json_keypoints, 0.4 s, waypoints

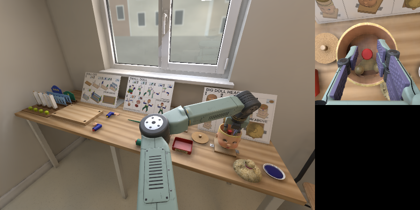R 879 -150 142, 48 -6 -87, -12 -99 0, 35. Base. Head 20 28. Camera 242 31 575, 83 30 -47, 34 -94 0
{"arm": {"points": [821.1, -143.5, 247.4, 882.2, -123.3, 142.5, 875.7, -177.5, 142.5]}, "base": [0.0, 0.0, 0.000], "head": [0.351, 0.489]}

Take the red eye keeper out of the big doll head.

{"arm": {"points": [819.9, -142.9, 247.4, 878.9, -139.9, 142.5, 876.5, -159.7, 142.5]}, "head": [0.349, 0.488]}
